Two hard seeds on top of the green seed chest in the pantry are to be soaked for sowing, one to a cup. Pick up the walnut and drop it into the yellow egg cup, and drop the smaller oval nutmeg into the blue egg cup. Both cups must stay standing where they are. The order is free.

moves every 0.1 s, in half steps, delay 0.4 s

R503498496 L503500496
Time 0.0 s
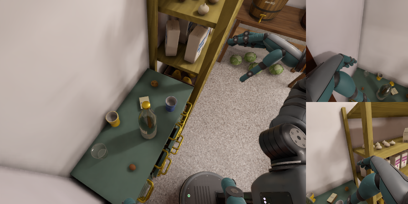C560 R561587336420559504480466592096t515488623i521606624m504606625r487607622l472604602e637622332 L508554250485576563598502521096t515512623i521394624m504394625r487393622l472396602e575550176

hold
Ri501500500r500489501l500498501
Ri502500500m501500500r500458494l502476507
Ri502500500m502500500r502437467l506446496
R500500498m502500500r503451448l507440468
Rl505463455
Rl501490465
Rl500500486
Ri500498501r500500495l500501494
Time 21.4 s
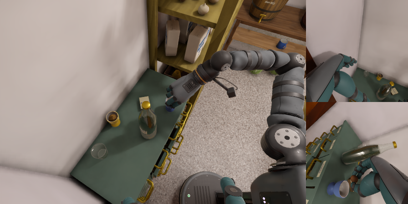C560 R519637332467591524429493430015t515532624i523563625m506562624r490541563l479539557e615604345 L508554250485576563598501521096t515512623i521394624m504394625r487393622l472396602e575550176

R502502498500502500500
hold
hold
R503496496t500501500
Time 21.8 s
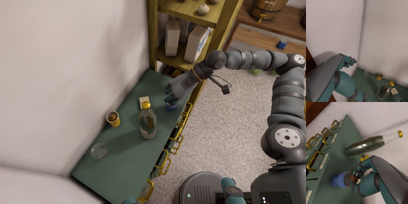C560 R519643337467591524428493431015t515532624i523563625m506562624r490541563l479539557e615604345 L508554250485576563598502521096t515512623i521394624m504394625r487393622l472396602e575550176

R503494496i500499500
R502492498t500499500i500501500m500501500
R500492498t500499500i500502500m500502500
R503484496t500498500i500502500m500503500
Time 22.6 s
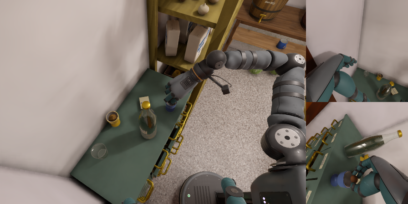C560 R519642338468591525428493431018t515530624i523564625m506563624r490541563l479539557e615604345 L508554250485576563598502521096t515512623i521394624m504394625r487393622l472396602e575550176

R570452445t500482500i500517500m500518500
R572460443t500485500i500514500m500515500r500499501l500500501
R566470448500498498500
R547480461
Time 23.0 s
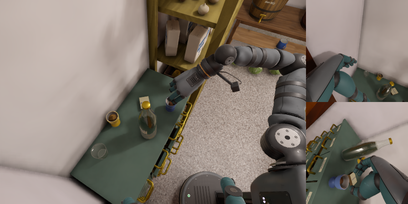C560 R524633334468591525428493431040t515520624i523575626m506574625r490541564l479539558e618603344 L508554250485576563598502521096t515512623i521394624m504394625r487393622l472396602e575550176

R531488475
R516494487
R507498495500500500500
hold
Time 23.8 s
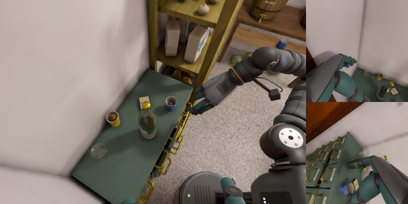C560 R541624321468591525428494431075t515502624i524591626m506592625r490540566l479539559e632604335 L508554250485576563598501521096t515512623i521394624m504394625r487393622l472396602e575550177

hold
hold
hold
hold
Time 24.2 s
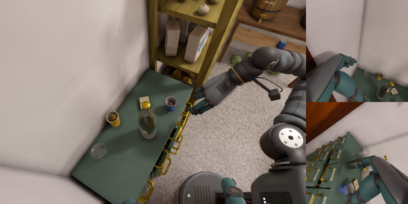C560 R541624321468591525428494431075t515502624i524591626m506592625r490540566l479539559e632604335 L508554250485576563598502521096t515512623i521394624m504394625r487393622l472396602e575550177

hold
hold
hold
hold
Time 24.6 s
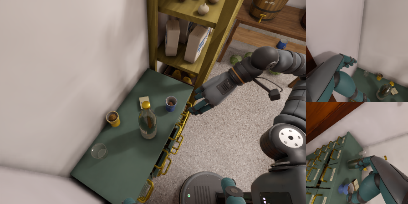C560 R541624321468591525428494431075t515502624i524591626m506592625r490540566l479539559e632604335 L508554250485576563598502521096t515512623i521394624m504394625r487393622l472396602e575550177

done
